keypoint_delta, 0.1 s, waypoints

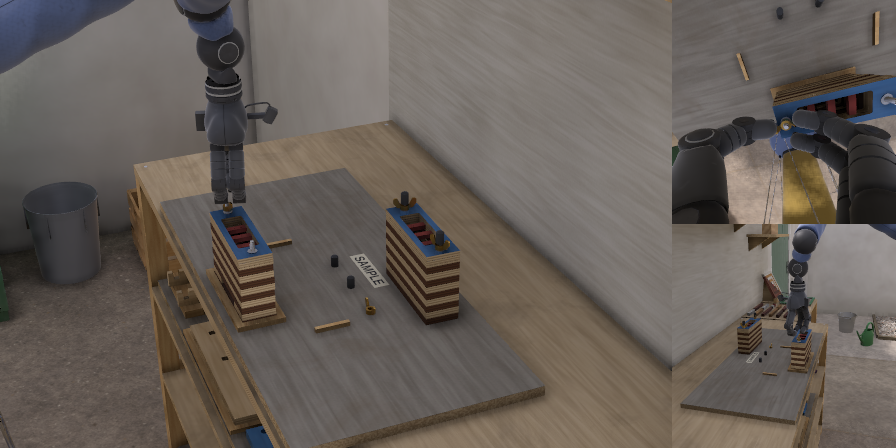R -201 846 1714, 0 100 0, 4 0 -100, 17, tips 0 -20 159, 15 19 160, -15 19 160. Base. Camera 1025, -1 47 88, 100 3 0

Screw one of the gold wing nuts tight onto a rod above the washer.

R498500503476500498524500506t500500500i500500501m500500500 B500500500
